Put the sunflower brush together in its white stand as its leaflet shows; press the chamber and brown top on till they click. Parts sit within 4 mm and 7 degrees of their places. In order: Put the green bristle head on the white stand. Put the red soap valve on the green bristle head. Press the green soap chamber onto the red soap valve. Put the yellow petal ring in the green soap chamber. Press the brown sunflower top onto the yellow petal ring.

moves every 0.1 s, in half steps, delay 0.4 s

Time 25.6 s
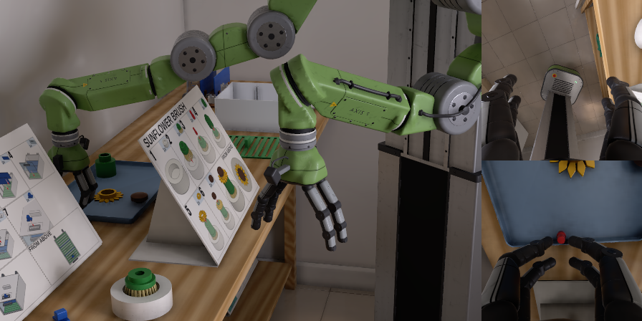C520 R398683672500600500596500472022t518480646i518518646m482519646r482482646e473597672 L520647557500600500419500559126t518574647i518426647m482426647r482574647e587604589

Rt500503501i500498501m500498501r500502501
Rt500505500i500495500r500505500
Rt500505500i500494500m500495500r500506500
Rt500505500i500495500m500495500r500505500
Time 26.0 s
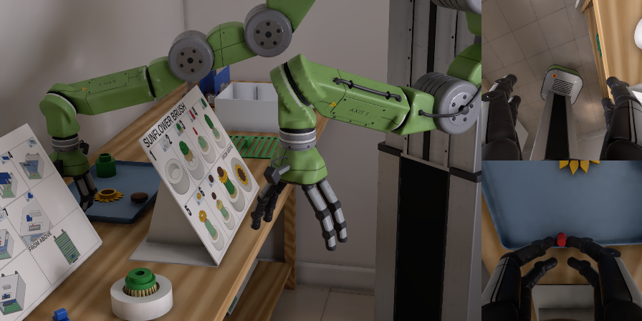C520 R398685672500600500596500472019t518482646i518517646m482517646r482484646e472597672 L520647557500600500419500559126t518574647i518426647m482426647r482574647e587603589

Rt500505500i500497500m500495500r500505500
Rt500500499i500500499m500495500r500506500
Rm500495500r500505500
Rm500495500r500504500
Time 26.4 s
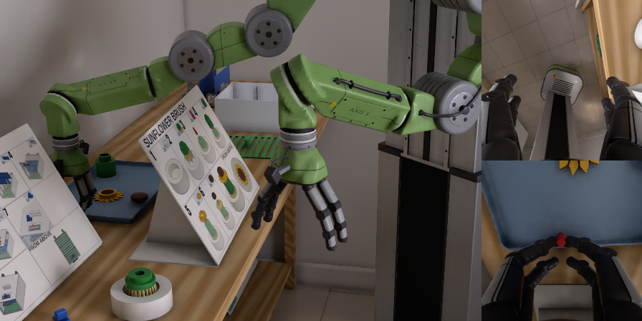C520 R398685672500600500596500472011t518486647i518513647m482514647r482488647e472597672 L520647557500600500419500559126t518574647i518426647m482426647r482574647e587603589

Rt500504499i500495498m500497498r500504498
Rt500509497i500488495m500490494r500511494
Rt500514495i500481492m500484491r500518490
R502492501t500514494i500479491m500482491r500518490
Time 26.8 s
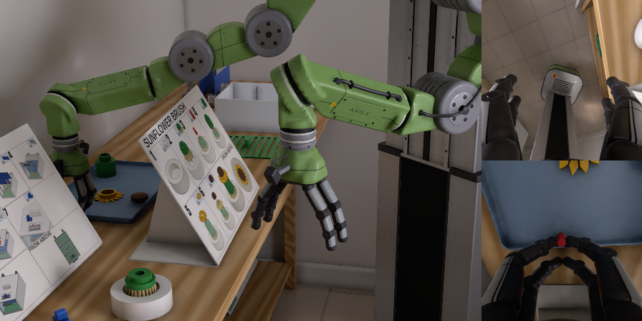C520 R398685672500600500596500472011t518486646i518513647m482508647r482494647e472597672 L520647557500600500419500559126t518574647i518426647m482426647r482574647e587603589

R502472501i500480491
R502446501
R495418503
R488396505
